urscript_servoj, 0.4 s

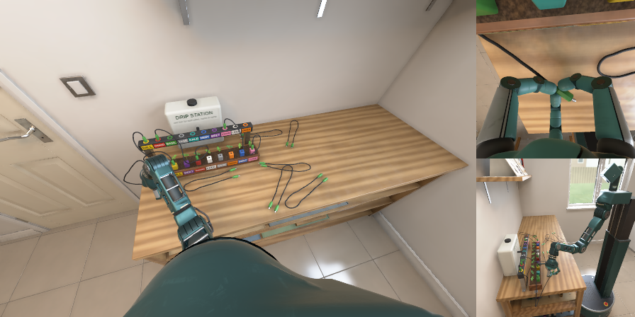R joints -23 31 88 21 -83 150, 537 233 39, 1 0 -100, -55 -84 -1, 7, tips 0 -8 133, 12 7 137, -12 7 137. Torso joints 638. Base. Camera 105 -18 709, 62 -15 -77, -24 -97 0
servoj([-0.3942, 0.5324, 1.5305, 0.3716, -1.4544, 2.6191])
rq_move(243)
set_thumb([0.000, -0.008, 0.133])
set_index([0.012, 0.007, 0.137])
set_middle([-0.012, 0.007, 0.137])
set_torso([0.638])
set_base([0.000, 0.000, 0.0000])

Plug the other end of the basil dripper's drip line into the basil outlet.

servoj([-0.3229, 0.3176, 1.9415, 0.4254, -1.1808, 2.5673])
rq_move(255)
set_thumb([0.000, -0.002, 0.128])
set_index([-0.008, -0.004, 0.121])
set_middle([0.007, -0.004, 0.122])
set_base([0.000, 0.000, 0.0001])
